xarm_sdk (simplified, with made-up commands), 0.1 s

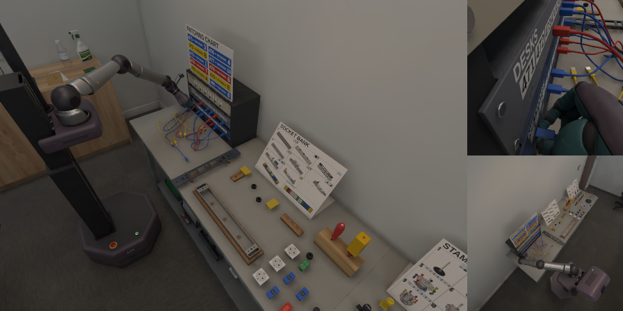R 742 170 854, 58 0 -82, -5 -100 -4, 0, tips 11 38 123, 16 60 125, 7 45 63, -10 43 56, -22 42 51. Base. Camera 135 -1226 1842, 41 58 -70, 83 -55 2
arm.set_servo_cartesian([741.7, 170.2, 853.7, -177.0, -35.1, -4.7])
arm.set_gripper_position(0)
arm.move_thumb(11.1, 38.0, 122.6)
arm.move_index(15.6, 59.9, 125.0)
arm.move_middle(6.6, 44.9, 62.6)
arm.move_ring(-10.4, 43.4, 56.1)
arm.move_little(-21.7, 41.8, 50.9)
base.move(0.0, 0.0, 0.0)

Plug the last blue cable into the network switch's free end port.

arm.set_servo_cartesian([743.8, 172.5, 854.1, -176.7, -35.6, -4.3])
arm.move_thumb(13.1, 45.0, 120.6)
arm.move_index(16.6, 51.9, 123.0)
arm.move_middle(6.6, 44.9, 62.4)
arm.move_ring(-10.6, 43.5, 55.9)
arm.move_little(-21.4, 41.1, 50.9)
base.move(0.1, 0.1, 0.0)
